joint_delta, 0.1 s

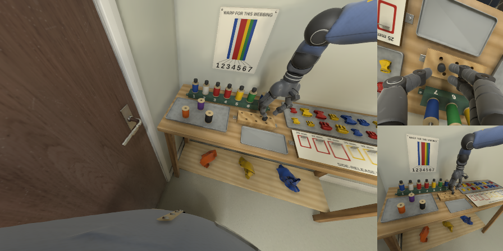R joints 125 39 -126 113 -68 20 56, 710 -242 85, -1 1 -100, -23 97 1, 36, tips 0 -30 176, 15 28 178, -15 29 178. Torso joints 590. Base. Camera 131 16 542, 63 19 -76, 28 -96 -1

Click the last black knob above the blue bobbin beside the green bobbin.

R494499500499503495501495t500504500i500496500m500496500 B500500500
